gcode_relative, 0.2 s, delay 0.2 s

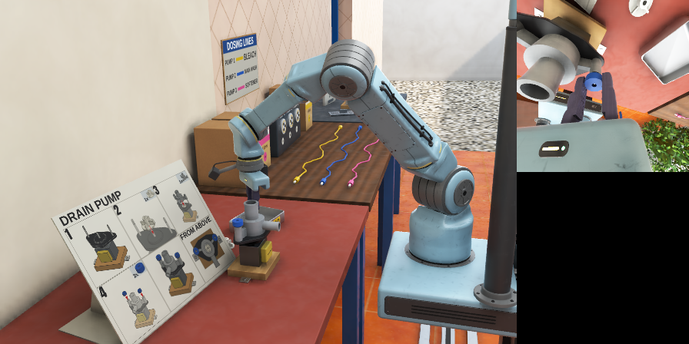R 522 83 153, 1 0 -100, 66 -75 0, 23. Base. Camera 51 1283 643, 33 -89 -30, -94 -33 -5

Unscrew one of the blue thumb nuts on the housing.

G91 G1 X0.4 Y5.0 Z1.1 A-0.4 B-0.4 C25.4 S0.0
